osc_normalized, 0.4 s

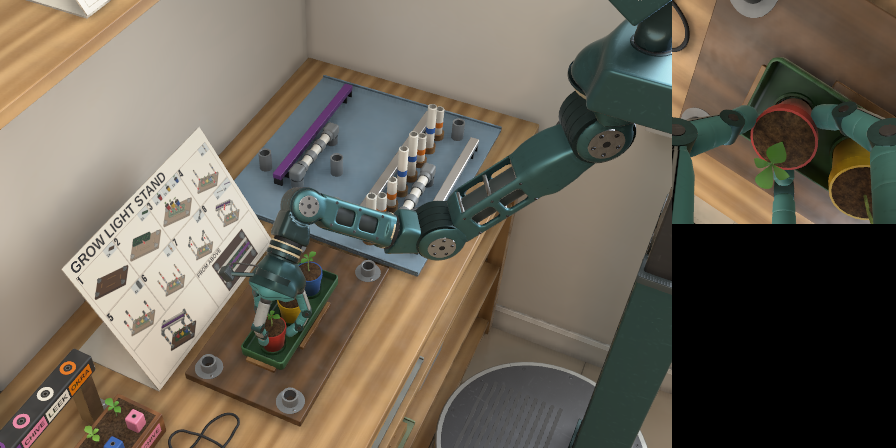R 496 401 74, 0 26 -97, 3 -97 -26, 48, tips 0 -33 152, 29 17 152, -27 15 152. Base. Camera -64 1197 1327, 33 -62 -71, -88 -47 0

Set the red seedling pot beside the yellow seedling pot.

[0.000, 0.000, 0.000, 0.000, 0.000, 0.000, 0.28, 0.000, -0.049, 0.008, 0.066, 0.036, 0.017, -0.069, 0.035, 0.022, 0.000, 0.000, 0.000]
